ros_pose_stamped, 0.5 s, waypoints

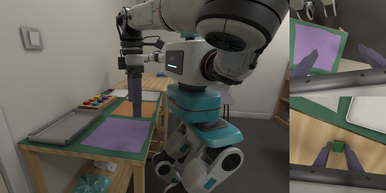R 246 -766 25, 0 0 -100, 98 -18 0, 43. L 350 175 183, 0 0 -100, 0 100 0, 128. Base. Camera 403 622 357, -19 -93 -31, -98 20 -1
right_pose: {position: {x: 0.2460, y: -0.7661, z: 0.0250}, orientation: {x: 0.768, y: 0.640, z: -0.001, w: 0.000}}
right_gripper: {position: 0.0435}
left_pose: {position: {x: 0.3497, y: 0.1749, z: 0.1826}, orientation: {x: 0.000, y: -1.000, z: 0.000, w: 0.000}}
left_gripper: {position: 0.1280}
base: {forward: 0.0000, left: 0.0000, turn_left: 0.000}

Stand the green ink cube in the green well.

right_pose: {position: {x: 0.2468, y: -0.7669, z: 0.0242}, orientation: {x: 0.768, y: 0.640, z: -0.001, w: 0.000}}
right_gripper: {position: 0.0309}
left_pose: {position: {x: 0.3495, y: 0.1740, z: 0.1836}, orientation: {x: 0.001, y: -1.000, z: 0.000, w: 0.000}}
base: {forward: 0.0002, left: -0.0001, turn_left: -0.001}
